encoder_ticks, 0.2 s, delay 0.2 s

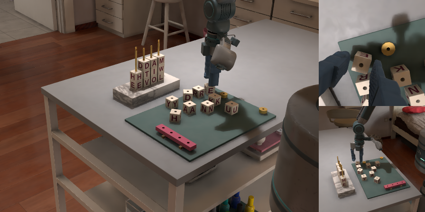R joints 11 54 97 -2 29 -73, 580 -122 58, 0 0 -100, -89 45 0, 36. Torso joints 220. Base. Camera -387 827 679, 70 -53 -47, -59 -81 2
2175,2666,3151,2027,2376,1220,36,220,0,0,2048

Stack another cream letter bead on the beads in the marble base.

2176,2701,3135,2025,2356,1221,36,220,0,0,2048
